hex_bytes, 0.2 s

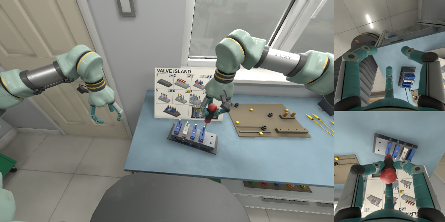R 176 374 362, -1 100 1, -81 -2 58, 25, tips 0 -21 146, 17 9 145, -19 10 146. L -241 414 372, -1 100 0, -19 0 98, 62, tips 0 39 147, 34 -19 146, -34 -20 146. Base. Head 5 46. Camera 1393, 0 72 69, 100 0 0

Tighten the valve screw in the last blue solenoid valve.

8087F67D8806809637EE28008008008008008008017FF7F37FD8038018008008008F8800800800800800800800800800800800800800800
